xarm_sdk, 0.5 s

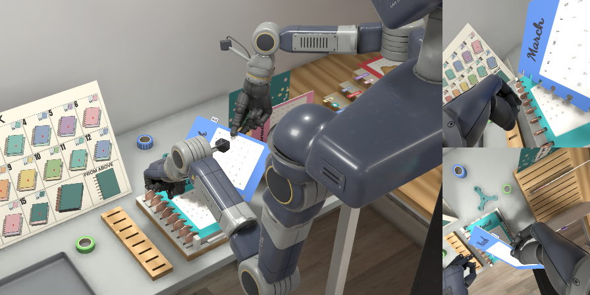R 538 -10 1014, -29 74 -61, 24 -56 -79, 0, tips 15 42 124, 24 54 125, 7 54 125, -10 43 56, -22 42 51. L 536 177 907, 0 0 -100, -100 1 0, 0, tips 21 -44 80, 17 -48 124, 6 -44 75, -10 -40 66, -22 -38 60. Base. Camera -526 851 2049, 62 -48 -62, -59 -81 3
right.set_servo_cartesian([538.2, -10.0, 1013.6, -127.4, -0.9, 22.1])
right.set_gripper_position(0)
right.move_thumb(14.6, 42.2, 124.4)
right.move_index(24.0, 53.6, 125.3)
right.move_middle(6.6, 54.2, 125.0)
right.move_ring(-10.4, 42.6, 55.7)
right.move_little(-21.9, 41.7, 50.7)
left.set_servo_cartesian([536.5, 176.9, 906.8, 179.9, -0.2, -90.4])
left.set_gripper_position(0)
left.move_thumb(20.9, -44.0, 80.2)
left.move_index(17.2, -47.7, 124.5)
left.move_middle(6.1, -43.8, 74.5)
left.move_ring(-10.1, -40.4, 66.3)
left.move_little(-22.1, -38.5, 59.9)
base.move(0.0, 0.0, 0.0)

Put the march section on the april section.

right.set_servo_cartesian([534.9, 28.0, 937.3, -111.1, 0.2, 1.1])
right.move_thumb(17.7, 62.0, 115.8)
right.move_index(21.6, 44.1, 121.6)
right.move_middle(5.5, 44.3, 120.1)
right.move_ring(-10.6, 42.9, 55.4)
right.move_little(-21.5, 41.7, 50.6)
left.set_servo_cartesian([536.4, 176.9, 907.0, 179.9, -0.1, -90.3])
left.move_thumb(20.9, -44.1, 79.9)
left.move_index(17.0, -47.3, 124.7)
left.move_middle(6.1, -43.6, 74.8)
left.move_ring(-10.3, -40.7, 66.4)
left.move_little(-21.8, -39.3, 59.7)
base.move(0.1, 0.1, 0.0)
